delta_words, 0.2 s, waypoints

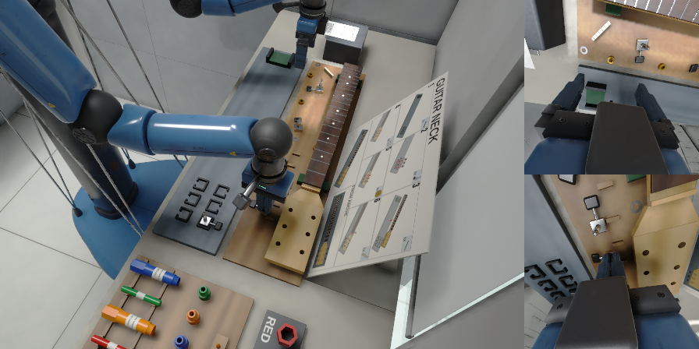R 32 706 412, 0 100 0, 91 0 -41, 6. L 145 654 884, 0 100 0, -33 0 -94, 94. Base. Camera 742, 3 82 57, 100 -3 0

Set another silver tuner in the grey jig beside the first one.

R left 1 up 9 close 6 B500500500
